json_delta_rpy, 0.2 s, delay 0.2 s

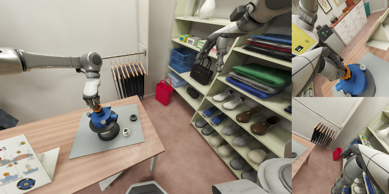R 499 -324 527, 0 0 -100, 100 0 0, 104, tips 9 -10 133, 25 112 135, 7 113 135, -11 113 131. L 541 216 298, 0 0 -100, 100 -10 0, 1, tips 17 -42 134, 26 -57 135, 7 -62 135, -11 -47 60. Base. Camera 138 -12 699, 73 -10 -68, -13 -99 0

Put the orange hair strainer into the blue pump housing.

{"right": {"position": {"x": 0.4, "y": 0.1, "z": -0.1}}, "left": {"position": {"x": 0.3, "y": -0.9, "z": -15.6}, "rotation": {"roll": -0.2, "pitch": 0.3, "yaw": 0.0}, "grip": 0.00}}
